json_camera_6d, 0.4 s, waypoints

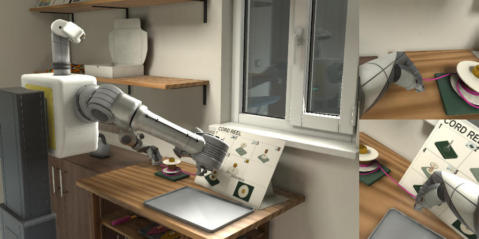R 101 253 1876, -12 95 29, 66 -14 74, 0, tips 19 47 124, 19 58 125, 7 48 68, -12 47 60. L -110 241 2184, 46 88 -14, -54 15 -83, 0, tips 19 -45 122, 20 -56 124, 7 -49 68, -11 -47 60. Base. Camera 673, -1 -98 -19
{"right": {"position": [0.101, 0.253, 1.876], "rotation": [-0.743, -0.280, 0.608, 0.659, -0.143, 0.739], "gripper": 0.000, "thumb": [0.019, 0.047, 0.124], "index": [0.019, 0.058, 0.125], "middle": [0.007, 0.048, 0.068], "ring": [-0.012, 0.047, 0.060]}, "left": {"position": [-0.110, 0.241, 2.184], "rotation": [0.705, -0.459, -0.541, -0.539, 0.148, -0.829], "gripper": 0.000, "thumb": [0.019, -0.045, 0.122], "index": [0.020, -0.056, 0.124], "middle": [0.007, -0.049, 0.068], "ring": [-0.011, -0.047, 0.060]}, "base": [0.000, 0.000, 0.000]}

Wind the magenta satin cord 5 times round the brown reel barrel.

{"right": {"position": [0.103, 0.258, 1.874], "rotation": [-0.719, -0.403, 0.566, 0.661, -0.143, 0.737], "gripper": 0.000, "thumb": [0.021, 0.064, 0.116], "index": [0.022, 0.043, 0.116], "middle": [0.007, 0.048, 0.068], "ring": [-0.012, 0.046, 0.060]}, "left": {"position": [-0.134, 0.238, 2.153], "rotation": [0.860, -0.312, -0.405, -0.371, 0.164, -0.914], "gripper": 0.000, "thumb": [0.021, -0.059, 0.115], "index": [0.023, -0.042, 0.116], "middle": [0.007, -0.049, 0.068], "ring": [-0.011, -0.046, 0.060]}, "base": [0.000, 0.000, 0.000]}
